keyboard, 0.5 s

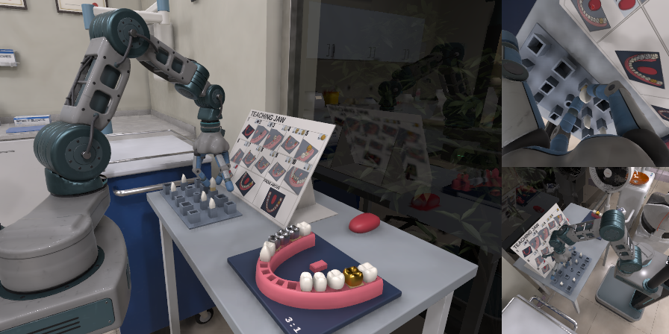R -121 322 895, 0 100 0, 51 0 -86, 160, tips 0 -126 136, 17 0 159, 0 125 137, -17 0 159. Base. Camera 383, 0 30 96, 100 0 0

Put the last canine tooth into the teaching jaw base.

> d17 r48 s40 q4
